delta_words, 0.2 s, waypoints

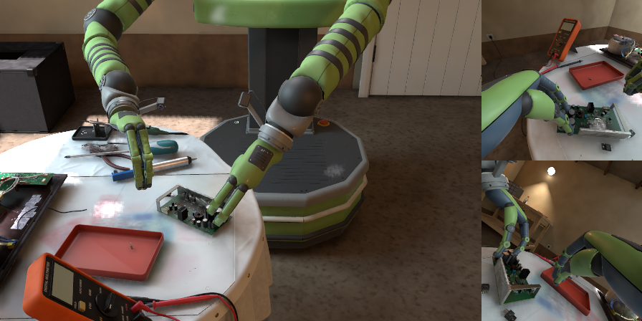R -195 532 799, 18 75 -63, 21 -66 -72, 0, tips 15 37 146, 24 44 144, 6 45 145. L -48 567 763, -48 87 14, 27 -1 96, 27, tips 15 -19 147, 24 -58 144, 7 -64 142. Camera 604, -1 52 85, 100 2 0

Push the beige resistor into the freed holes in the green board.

R right 6 up 1 near 7 tipnear 6 cw 1 tipright 2 open 1t501516498i497492496m499493496 L down 6 away 2 cw 1 close 15t501473499i496520491m500505498
